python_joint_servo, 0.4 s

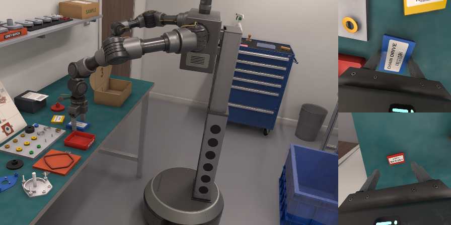R joints 83 29 -103 65 -61 -3 111, 664 -287 85, 20 6 -98, -27 96 0, 86. L joints 84 36 -124 64 -53 11 -64, 581 420 16, 0 0 -100, -13 -99 0, 69. Torso joints 848. Base. Camera 21 1706 791, 8 -90 -44, -98 -14 11
right.servo_j([1.447, 0.501, -1.796, 1.136, -1.069, -0.054, 1.939])
right.gripper.move(0.086)
left.servo_j([1.463, 0.628, -2.170, 1.120, -0.931, 0.188, -1.117])
left.gripper.move(0.069)
torso.move(0.848)
base.move(0.000, 0.000, 0.000)

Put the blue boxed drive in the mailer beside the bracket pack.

right.servo_j([1.442, 0.501, -1.797, 1.133, -1.064, -0.055, 1.936])
left.servo_j([1.612, 0.695, -2.174, 1.337, -1.014, 0.155, -1.084])
left.gripper.move(0.067)
torso.move(0.851)
